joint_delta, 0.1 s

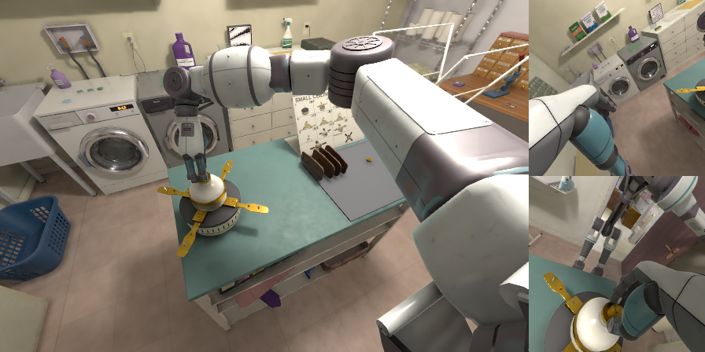R joints 108 28 -101 82 130 -90 -109, 646 -44 238, 0 3 -100, -93 36 1, 28, tips 21 34 154, 34 83 154, 9 82 155. L joints 13 84 46 125 90 -98 31, 455 477 558, 0 0 -100, -100 0 0, 119, tips 21 14 152, 30 -130 154, 6 -130 154. Torso joints 529. Base. Head -25 46. Camera 151 -34 686, 63 -29 -72, -42 -91 0

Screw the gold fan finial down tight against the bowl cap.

R519443465475464398318501t500500500i500500500m500500500 L499499499501500501501500 B500500500 E500500
